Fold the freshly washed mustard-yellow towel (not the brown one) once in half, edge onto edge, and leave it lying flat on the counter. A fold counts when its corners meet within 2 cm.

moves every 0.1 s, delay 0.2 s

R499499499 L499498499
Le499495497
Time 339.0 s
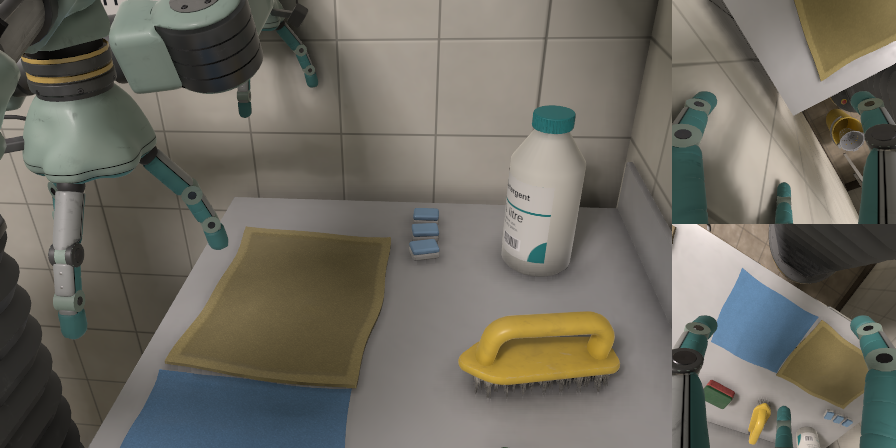C531 R450575362500600500515500599142t500418647i571541647m429541647e443530294 L467580481500600500485500401142t500582647i571459647m429459647e464542415

Le498486495
L498499499e496475492
R498498499 L498498499e494467491
Le492462492
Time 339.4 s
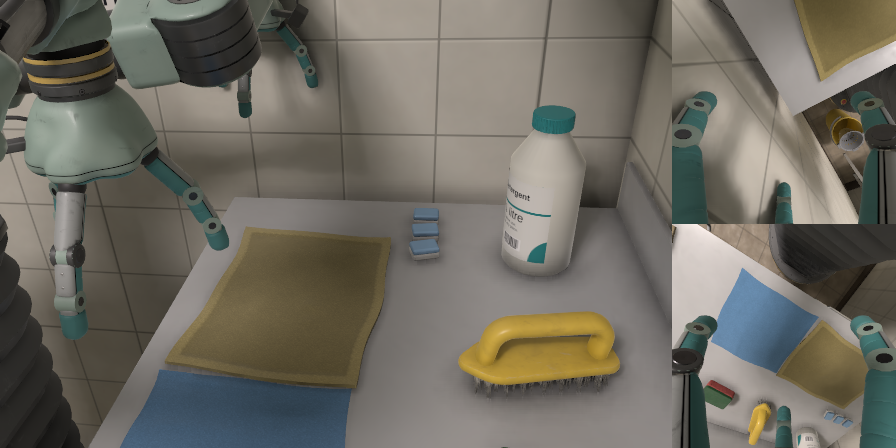C531 R451575362500600500515500599142t500418647i571541647m429541647e443530294 L467580481500600500485500401142t500582647i571459647m429459647e464541414

Le490460494
Le488458496
Le486458498
Le484457501
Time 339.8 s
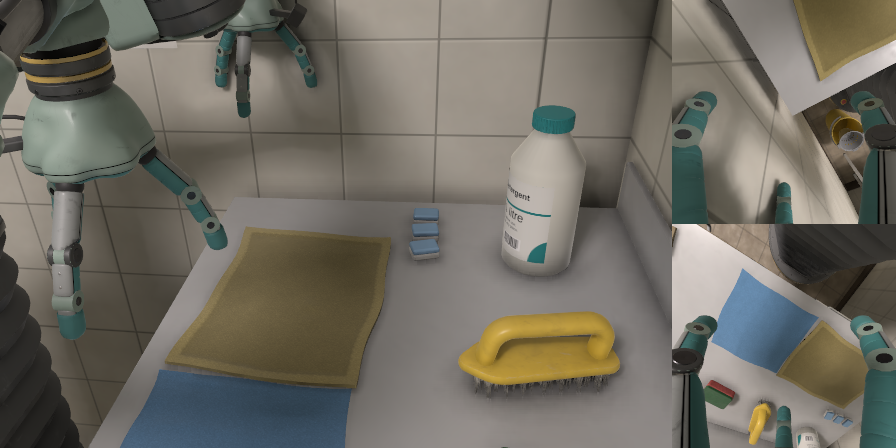C531 R450575362500600500515500599142t500418647i571541647m429541647e443530294 L467580481500600500485500401142t500582647i571459647m429459647e461528412

Le482457504
R498500502500498500500t500507500i494496500m506496500 L498499497t500492500i493504500m507504500e484464503
R497503508500494499500t500512500i490494500m510494500 L496501492500502499500t500488500i489506500m511506500e489478497
R496506514500490499500t500511500i490494500m510494500 L495504486500504499500t500489500i490506500m510506500e494491490
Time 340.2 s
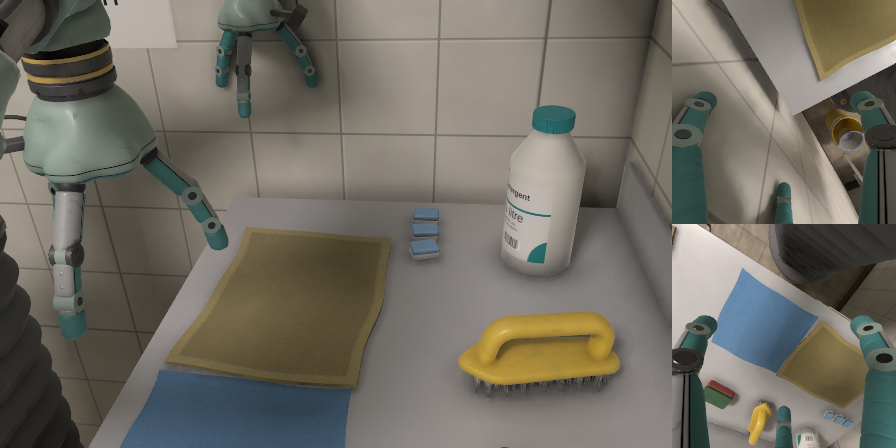C531 R450575362500600500515500599142t500418647i571541647m429541647e443530294 L467580481500600500485500401142t500582647i571459647m429459647e456513412

R496509519500487499500t500509499i491495499m509495499 L494507482500506499500t500491500i491505500m509505500e497499484
R496510521500485499500t500506500i491495500m509495500 L493509479500506500500t500494500i490506500m510506500e498503482
R496512523500483499500t500505500i490495500m510495500 L492510478500507500500t500495500i490506500m510506500
R495513524500481499500t500506500i490494500m510494500 L491511477500507499500t500495500i491505500m509505500
